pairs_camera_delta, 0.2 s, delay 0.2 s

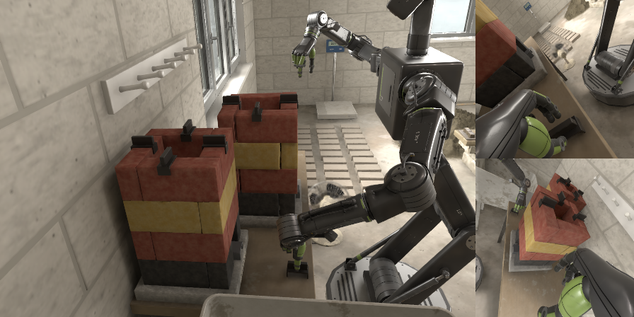R 285 -362 1486, 7 89 44, -68 37 -63, 44, tips 15 6 125, 15 87 125, 6 44 74, -10 40 66, -21 39 59. L 180 308 1067, 7 90 44, -18 44 -88, 30, tips 15 -24 125, 23 -69 125, 7 -69 125, -10 -41 66, -22 -39 60. Base. Camera 813, -7 -89 -44

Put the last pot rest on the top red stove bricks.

R: position x=+0 y=+0 z=+0 rotation rx=-0.1 ry=+0.0 rz=+0.0 grip=+1 thumb thumb_x=+0 thumb_y=-1 thumb_z=+0 index index_x=+0 index_y=+1 index_z=+0 middle middle_x=+0 middle_y=+0 middle_z=+0 ring ring_x=+0 ring_y=+0 ring_z=+0 little little_x=+0 little_y=+0 little_z=+0 | L: position x=+1 y=+11 z=+5 rotation rx=-0.1 ry=+0.0 rz=+0.1 grip=+1 thumb thumb_x=+0 thumb_y=+1 thumb_z=+0 index index_x=+0 index_y=+0 index_z=+0 middle middle_x=+0 middle_y=+0 middle_z=+0 ring ring_x=+0 ring_y=+0 ring_z=+0 little little_x=+1 little_y=+0 little_z=-1 | base forward=+0 left=+0 turn_left=+0.0
